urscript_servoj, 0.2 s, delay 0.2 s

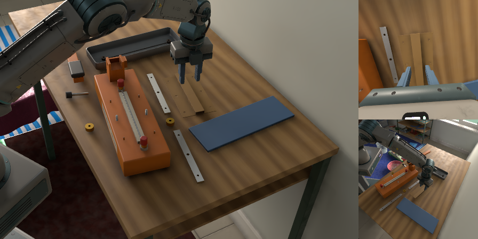R joints 35 53 26 71 -24 61 -56, 654 -240 61, 0 0 -100, 76 -65 0, 37. Torso joints 450. Base. Camera -327 -757 909, 64 36 -68, 52 -86 4
servoj([0.6174, 0.9249, 0.4569, 1.2337, -0.4201, 1.0686, -0.9861])
rq_move(169)
set_torso([0.450])
set_base([0.000, 0.000, 0.0000])

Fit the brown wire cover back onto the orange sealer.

servoj([0.6165, 0.9364, 0.4534, 1.2381, -0.4245, 1.0539, -0.9895])
set_base([0.000, 0.000, 0.0001])
